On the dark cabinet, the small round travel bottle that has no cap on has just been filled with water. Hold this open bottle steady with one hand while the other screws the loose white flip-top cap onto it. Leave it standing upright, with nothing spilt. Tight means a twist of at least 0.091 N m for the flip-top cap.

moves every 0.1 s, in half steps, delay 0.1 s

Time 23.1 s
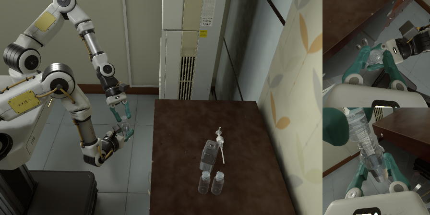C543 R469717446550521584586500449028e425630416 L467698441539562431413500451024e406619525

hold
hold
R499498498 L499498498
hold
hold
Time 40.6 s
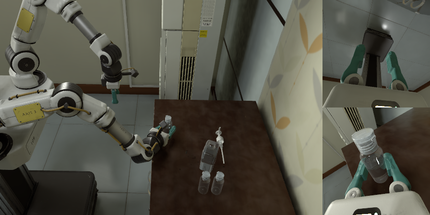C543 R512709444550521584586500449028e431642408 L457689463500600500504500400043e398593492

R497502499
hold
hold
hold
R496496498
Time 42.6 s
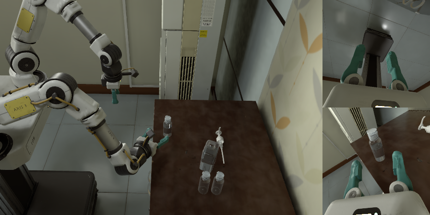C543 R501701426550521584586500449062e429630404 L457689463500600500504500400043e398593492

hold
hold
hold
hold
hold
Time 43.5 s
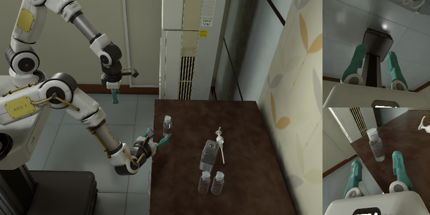C543 R501701426550521584586500449062e429630404 L457689463500600500504500400043e398593492

done
